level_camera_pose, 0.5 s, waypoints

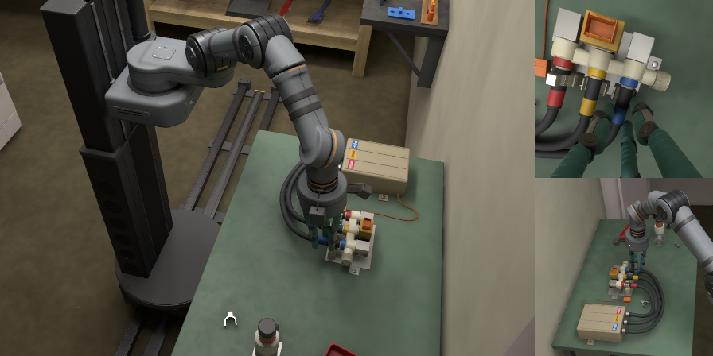R 148 981 721, 11 99 -1, 71 -9 -70, 28. Camera 1035, 1 73 68, 100 -2 0
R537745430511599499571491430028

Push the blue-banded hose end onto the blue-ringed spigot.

R539745430513599497571489430018
